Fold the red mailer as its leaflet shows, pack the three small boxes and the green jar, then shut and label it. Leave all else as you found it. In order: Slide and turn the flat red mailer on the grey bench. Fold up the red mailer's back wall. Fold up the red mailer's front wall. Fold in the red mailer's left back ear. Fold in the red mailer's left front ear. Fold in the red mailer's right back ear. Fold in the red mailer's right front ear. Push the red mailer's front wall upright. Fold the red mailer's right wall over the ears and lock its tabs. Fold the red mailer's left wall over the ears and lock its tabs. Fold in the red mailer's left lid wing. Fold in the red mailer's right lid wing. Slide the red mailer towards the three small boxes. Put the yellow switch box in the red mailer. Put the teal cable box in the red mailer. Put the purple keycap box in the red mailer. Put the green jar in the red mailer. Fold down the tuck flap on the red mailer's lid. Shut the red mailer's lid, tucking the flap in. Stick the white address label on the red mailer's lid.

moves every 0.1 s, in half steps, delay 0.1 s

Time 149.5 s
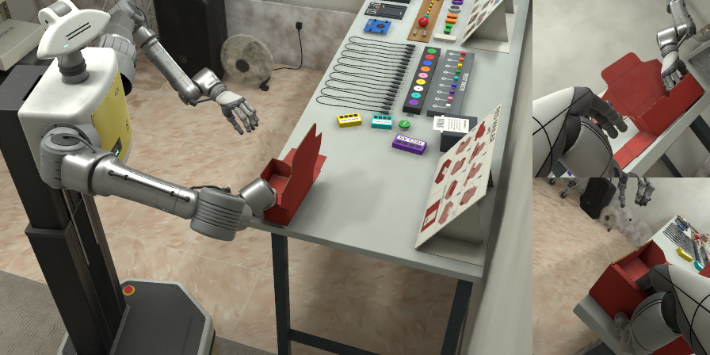C541 R483843597500600501518499598007t521558622i526584638m506579636r488573633e462742502 L469829689544577453448564556055t513485634i525414635m506413635r489412631e371753750

Rt496477508i499501498m500506499r500506499
Rt493466511i499499498r501506499
Rt495475508i499497499m500503500r501503499
Rt497486504i500496500m500499500
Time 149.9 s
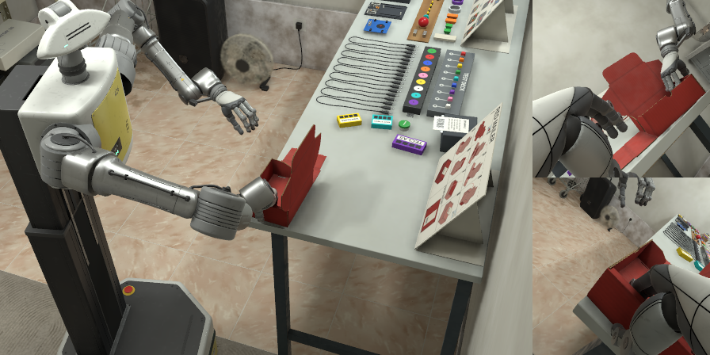C541 R483843597500600501518499598035t516532632i525583636m506584635r488579632e462742502 L469829689544577453448564556055t513485634i525414635m506413635r489412631e371753750

Rt499496501i500496500
Rt500498501m500497500
Rm500497500
Rt500499500m500497500
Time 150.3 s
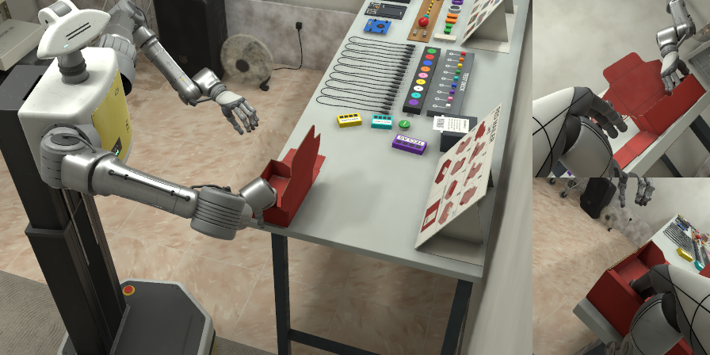C541 R483843597500600501518499598040t514524634i525580636m506582635r489579631e462742502 L469829689544577453448564556055t513485634i525414635m506413635r489412631e371753750

hold
R497494497
R497474497m500499500
R498454499
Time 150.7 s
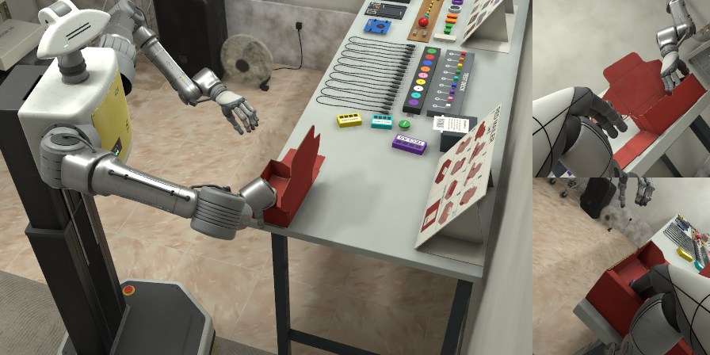C541 R483841597500600501518499598040t514523634i525579636m506579635r489579631e462740502 L469829689544577453448564556055t513485634i525414635m506413635r489412631e371753750

R498450499
R496454498
R496460498500508500500
R494466500503516499500
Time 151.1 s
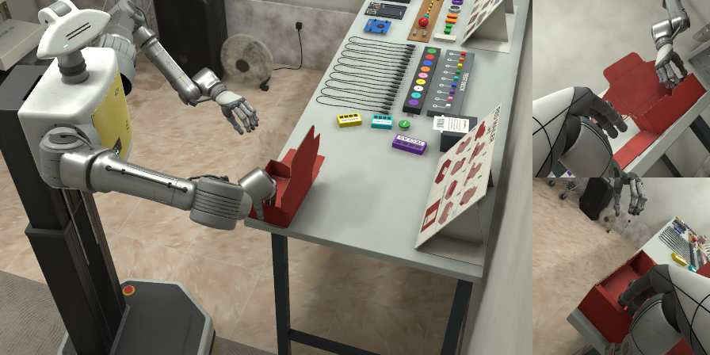C541 R483832597500600501518499598039t514523634i525579636m506579635r489579631e462732500 L468829689544577453448564556055t513485634i525414635m506413635r489412631e371753750

R490470498505524498500
R490472498508530497500
R491480496510526496500
R490488494513520495500
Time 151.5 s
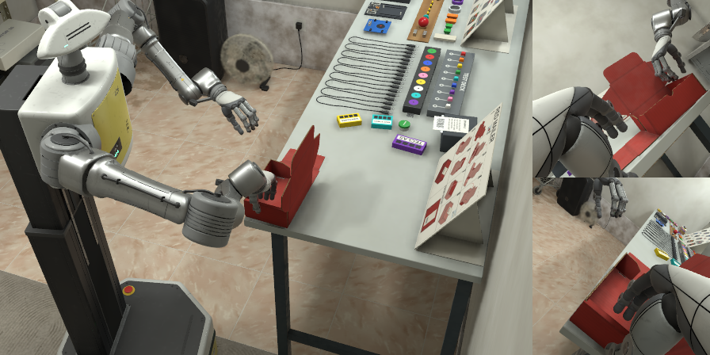C541 R481825597503600506538493592039t514523634i525579636m506579635r489579631e456743490 L468829689544577453448564556055t513485634i525414635m506413635r489412631e371753750

R487500488518512492500
R489514480522504489500
R492522484514500493500
R494524493
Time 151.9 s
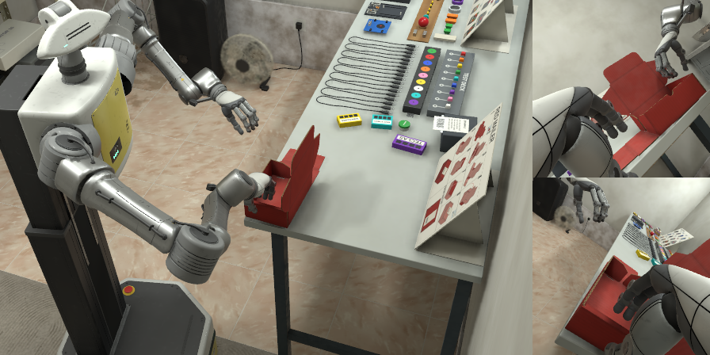C541 R480827595509598517543481588039t514523634i525579636m506579635r489579631e446758481 L468829689544577453448564556055t513485634i525414635m506413635r489412631e371753750

R498524504
R500522504
R498520499
R497518497499500502500m500503503
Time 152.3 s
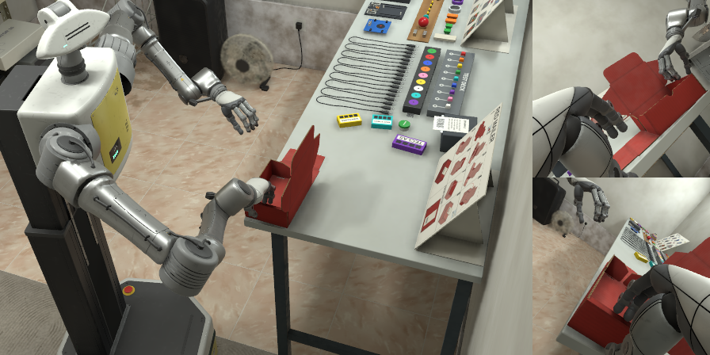C541 R480829596510598519542479588038t514523634i525579636m506576632r489579631e445761482 L468829689544577453448564556055t513485634i525414635m506413635r489412631e371753750

Rm501504504
Rm501504505
R497514497t500497500i500502500m501507505r500502500e510492508
R496496494t499495500i500504500m500512505r500505500
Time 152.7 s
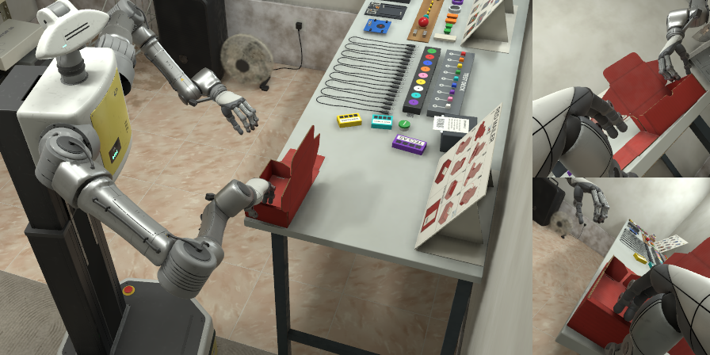C541 R480829596511597520542478588038t514523634i525579636m507576633r489579631e445761481 L468829689544577453448564556055t513485634i525414635m506413635r489412631e371753750

R497480497496500505500t499495500i500504500m500513505
R505468513488500508500m500512503
R512468529478500511500m500500499
R515476538474498511500m500496498
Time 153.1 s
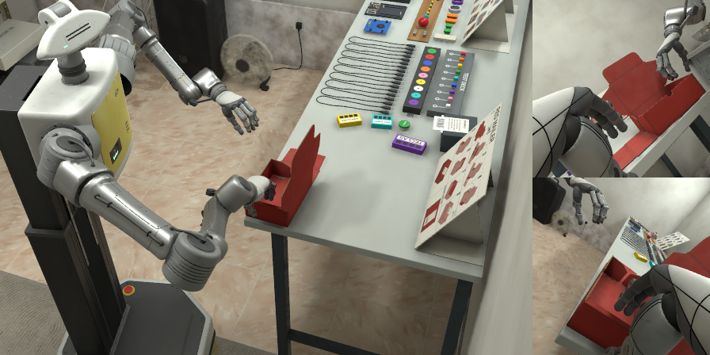C541 R481824598506599511543488589052t513518634i525583636m507589638r489584631e453749488 L469829689544577453448564556055t513485634i525414635m506413635r489412631e371753750

R516482541476500512500m500494498
R513488531484504507500
R507494520495508502500
R503496510500516500500
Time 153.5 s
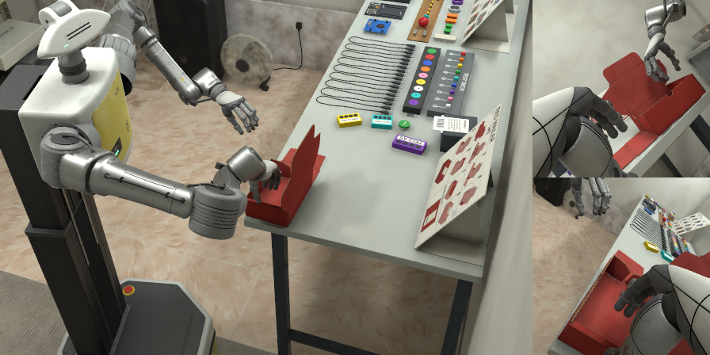C541 R484822605500600499545501589049t513518634i525583636m507584636r489584631e462738501 L469829689544577453448564556055t513485634i525414635m506413635r489412631e371753750

R501498509500522500500
R502500512500528500500
R502500512500532500500e502530516
R503500510500536500500
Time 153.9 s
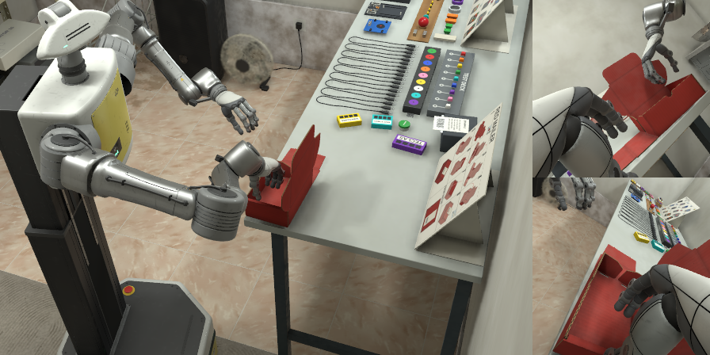C541 R485822607499600499561501579049t513518634i525583636m507584636r489584631e462744503 L468829689544577453448564556055t513485634i525414635m506413635r489412631e371753750

R501500509498536499500
R501500507499534497500
R500502506501534498500
R501502509500530500500
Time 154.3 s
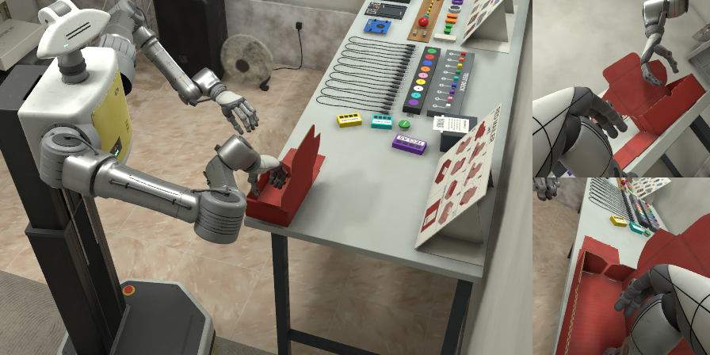C541 R486823609499600499582501557049t513518634i525583636m507584636r489584631e462751508 L468829689544577453448564556055t513485634i525414635m506413635r489412631e371753750

R502502512498524499500e508512533
R503502514498518499500
R504506517500512500500
R507524520
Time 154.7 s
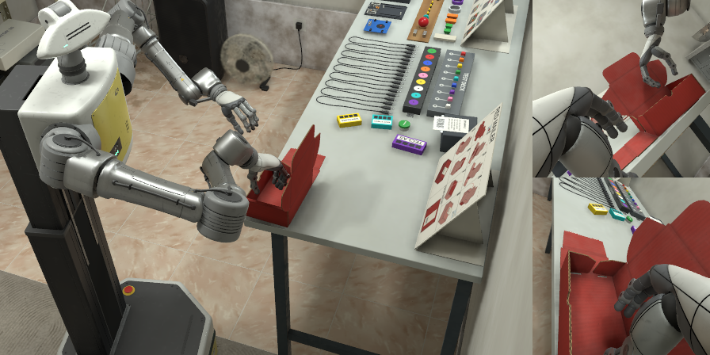C541 R487823612498600499589502546049t513518634i525583636m507584636r489584631e463754514 L469829689544577453448564556055t513485634i525414635m506413635r489412631e371753750

R509540521
R505530515
hold
hold
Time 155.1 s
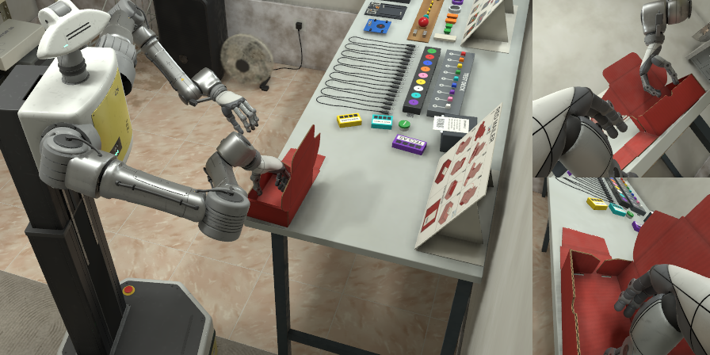C541 R488830616498600499590502545049t513518634i525583636m507584636r489584631e463759518 L469829689544577453448564556055t513485634i525414635m506413635r489412631e371753750

hold
hold
R510538496e495520507 L484526507497492497500
R520572493500502500500e489542511 L473556513494484493500
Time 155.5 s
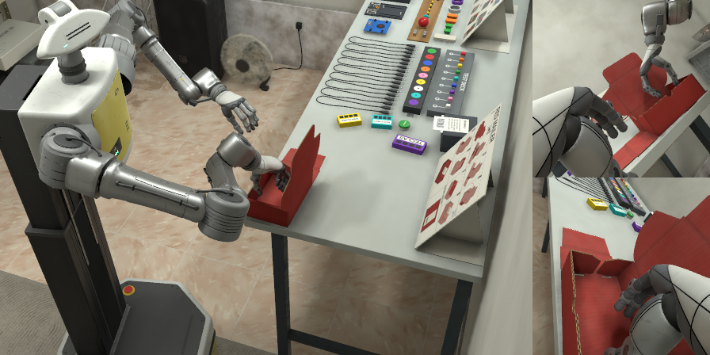C541 R489831616498600499589502545049t513518634i525583636m507584636r489584631e463760518 L468829689544576453448565556055t513485634i525414635m506413635r489412631e369756749

R514568493e487544510 L468566515493482491500
R504548495501500498500e489532506 L471560514493484491500
R499532497 L482536508496490494500
R498520499 L493510501
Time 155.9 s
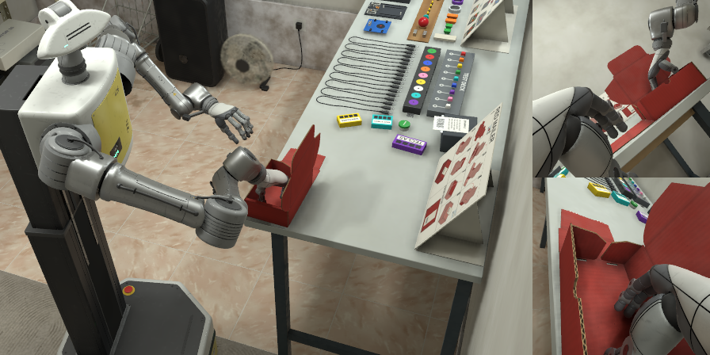C541 R492845615499600499590502544049t513518634i525583635m507583635r489584631e460767519 L462843693555570455446571545055t513485634i525414635m506413635r489412631e360769743

R497514497m500501500
R497514497i500502500
hold
Rm500502500
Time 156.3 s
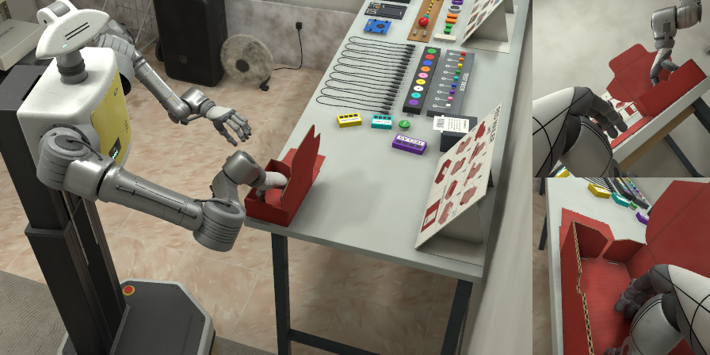C541 R492845616500600500590500544048t513517634i525582635m506582635r489584631e460768519 L462843693555571455446571545055t513485634i525414635m506413635r489412631e360769743

Ri500503501m500503501
hold
R494512498497498501500m500503501
R489512500497494503500i500504501m500503501
R486512503498488504500m500503501
R481512505498482504500i501504501
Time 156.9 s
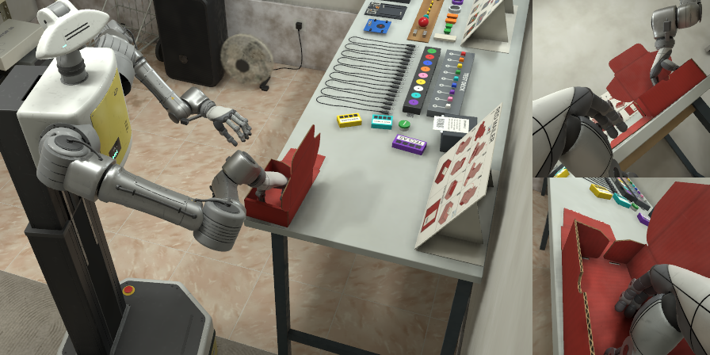C541 R491845616500600500588500548050t513518634i523584635m506584635r489584631e460768519 L462843693555571455446571545055t513485634i525414635m506413635r489412631e360769743

R478512506498480504500i502503501
R478514506498482504500
R480514507497482503500t500501500
R482514506496484505500t500506500i501496500m500498500
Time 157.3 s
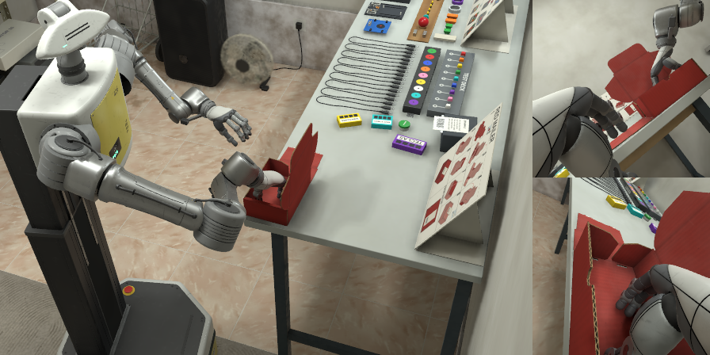C541 R488845618501600500581499558052t513518634i524588636m506585635r489584631e460767518 L462843693555571455446571545055t513485634i525414635m506413635r489412631e360769743

R486514503498488506500t501511499i500492499m500496499
Rt501514498i500490499m500495499
R492512499497498503500t500511498
R493512497t499503499
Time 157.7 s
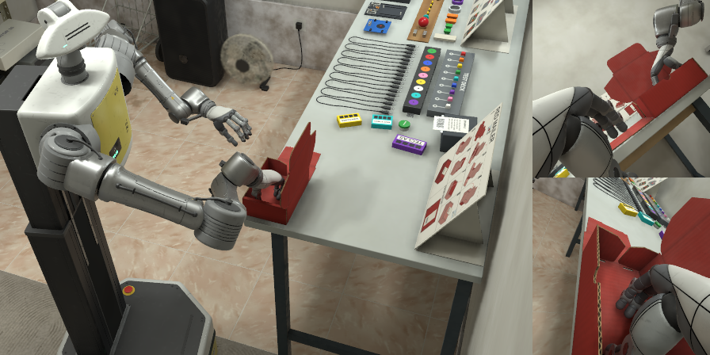C541 R487845619500600500577500563039t515528633i524587635m506581635r489584631e461766518 L462843693555571455446571545055t513485634i525414635m506413635r489412631e360769743

Rt498488502i501496501m500502501r500499500e503496508
Rt498487502m500503501r501500500
Ri501496500r500501500
R487512499t499493501i502495500r500501500
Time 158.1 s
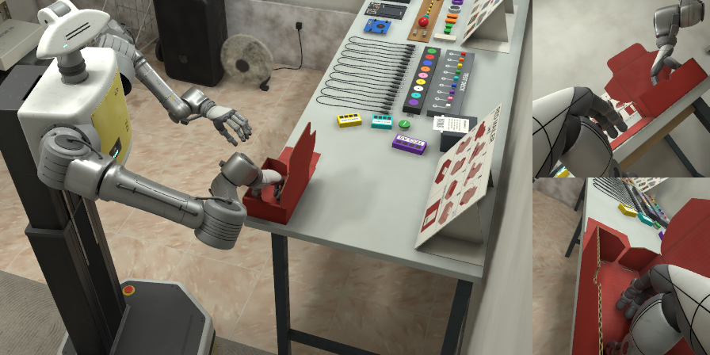C541 R487845619501600500578499563046t514522634i524587636m506583635r489584631e461766518 L462843693555571455446571545055t513485634i525414635m506413635r489412631e360769743

R478512502497496503500t499494500
R472512506499494502500t499494500i501495500m501501500
R470512505499494502500t499495500
R470512505499494502500
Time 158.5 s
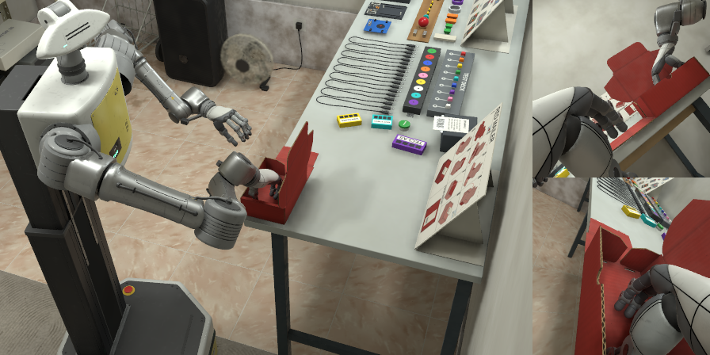C541 R484845620501600500576499565049t513518634i525583636m506584635r489585631e460767518 L462843693555571455446571545055t513485634i525414635m506413635r489412631e360769743

R470512505500496500500
R474512505500496500500
Re500504506
Ri500501500
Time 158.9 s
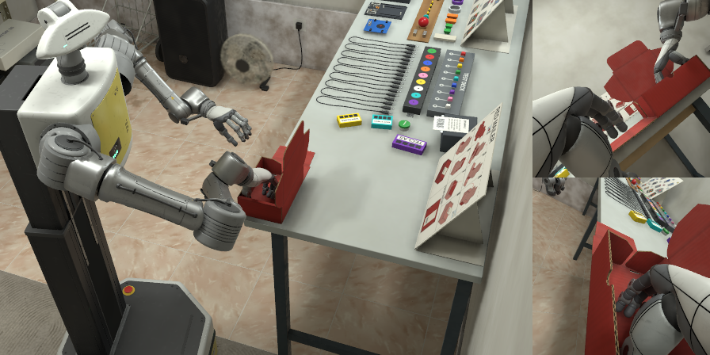C541 R479845622501600501574499568049t513517634i525581635m507584635r489585631e460767519 L462843693555571455446571545055t513485634i525414635m506413635r489412631e360769743

Rt500498501
hold
Rt500499501i499502500
Ri499503500m499500500
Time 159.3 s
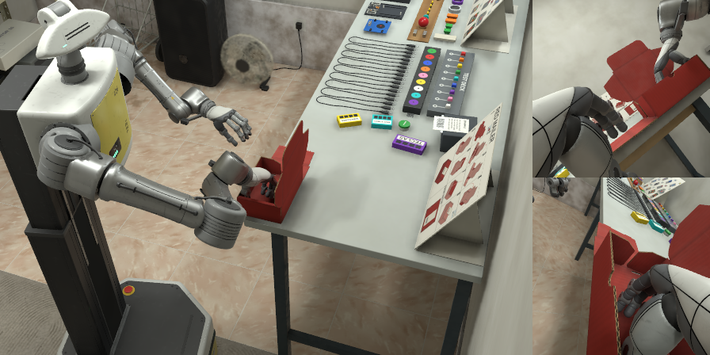C541 R479845622500600500574500568049t513517634i525581635m507584635r489585631e461766519 L462843693555571455446571545055t513485634i525414635m506413635r489412631e360769743

L510520496498496499500
L532560491496488494500
Ri500502500m500500501 L544582488495484491500
Rt500498500 L547578487494486493500
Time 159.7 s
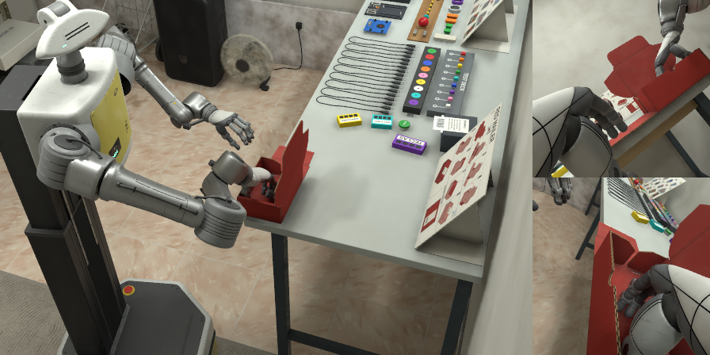C541 R479845622500600500573500568049t513518634i524583635m506584635r489585631e461766519 L469854691561567457445574539055t513485634i525414635m506413635r489412631e362783736

L545562486498488495500
Rt500499500 L545540486499490497500
L542522487501490498500
L543506485500492500500
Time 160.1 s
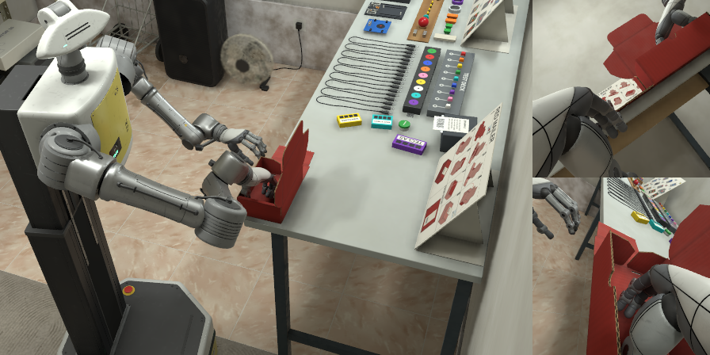C541 R479845622500600500574500568050t513517634i525584635m506583635r489585631e461767519 L479865689566564461445577533055t513485634i525414635m506413635r489412631e368796728

Ri500499500 L541498484500494500500
L538498481500496500500
L528498484502496501500
Rt500501500 L512498492
